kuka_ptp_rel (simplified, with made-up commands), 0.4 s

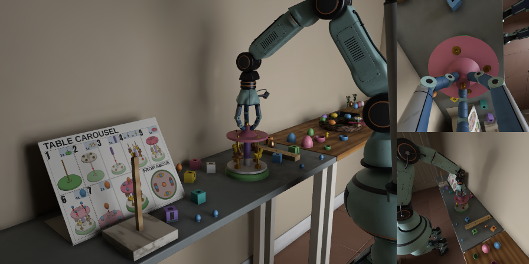R joints 6 16 105 1 50 -126, 453 -46 996, 1 -1 -100, -51 86 -1, 20, tips 0 -17 146, 15 9 146, -17 9 146. Torso joints 265. Base. Camera -99 1247 1354, 50 -83 -26, -86 -51 -2

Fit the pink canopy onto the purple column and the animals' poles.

GRIP(32.1)
SET_thumb({thumb_x 0.0, thumb_y -20.0, thumb_z 5.5})
SET_index({index_x 21.8, index_y 12.7, index_z 8.7})
SET_middle({middle_x -21.6, middle_y 13.7, middle_z 8.5})
